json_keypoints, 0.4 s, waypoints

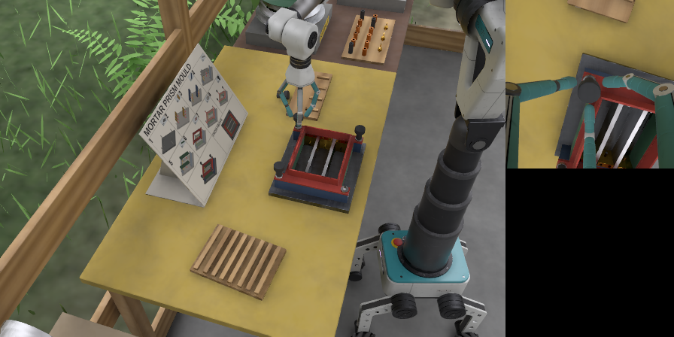R 474 -143 106, 0 0 -100, -87 50 0, 41, tips 0 -27 199, 23 13 199, -24 13 200. Base. Camera 536 1020 1166, 5 -67 -74, -100 -3 -4
{"arm": {"points": [474.0, -143.1, 226.2, 500.2, -158.1, 106.1, 447.4, -127.6, 106.3], "thumb": [0.0, -26.9, 199.2], "index": [22.8, 13.5, 199.5], "middle": [-23.9, 13.4, 199.6]}, "base": [0.0, 0.0, 0.000]}

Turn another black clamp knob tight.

{"arm": {"points": [475.2, -143.1, 226.9, 499.6, -126.0, 106.8, 449.5, -159.8, 107.0], "thumb": [0.0, -26.7, 199.2], "index": [22.1, 13.0, 199.7], "middle": [-24.2, 13.9, 199.5]}, "base": [-0.3, 0.2, -0.001]}
